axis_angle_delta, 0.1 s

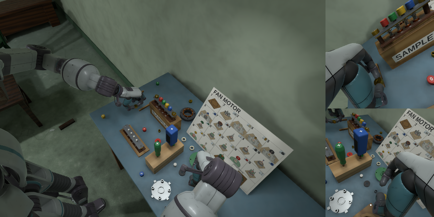R 534 -360 201, -30 7 -95, 77 61 -20, 8, tips 24 38 133, 26 78 136, 9 54 92. L 549 157 78, 1 0 -100, -100 -7 -1, 6, tips 25 -38 133, 27 -74 135, 9 -55 79. Base. Camera 286 -554 999, 32 53 -79, 84 -55 -2

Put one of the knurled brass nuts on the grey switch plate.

right position: 0.0 0.0 0.0; thumb: 0.0 -0.1 0.0; index: 0.0 0.0 0.0; middle: 0.0 0.0 -0.1
left position: -3.2 -4.4 0.2; rotation: 0.23 0.97 -0.08 0.5; gripper: 0.0; thumb: 0.0 -0.5 -0.2; index: 0.1 0.5 -0.3; middle: 0.0 0.1 0.1
base: 0.0 0.0 0.0
